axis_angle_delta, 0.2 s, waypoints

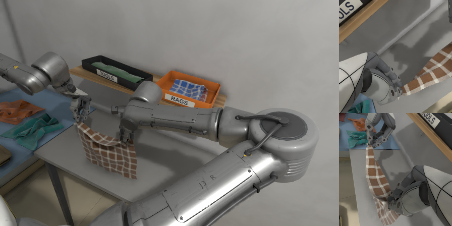R 504 -57 258, -22 0 -98, 70 70 -15, 0, tips 17 44 134, 25 55 136, 6 56 137, -11 51 132. L 504 156 256, -27 0 -96, -96 7 27, 0, tips 18 -46 133, 25 -59 135, 7 -58 134, -12 -54 132. Base. Camera 62 -352 752, 78 25 -57, 38 -91 13

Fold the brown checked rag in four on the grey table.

right position: -0.3 -0.8 0.9; rotation: -0.03 1.00 0.00 1.2; thumb: 0.3 2.2 -0.9; index: -0.4 -1.4 -0.6; middle: 0.0 -0.9 -0.4; ring: 0.0 0.0 0.0
left position: -0.2 -0.9 1.0; rotation: -0.03 1.00 0.00 1.2; thumb: 0.1 -1.6 -0.7; index: -0.2 1.2 -0.4; middle: 0.0 0.3 -0.2
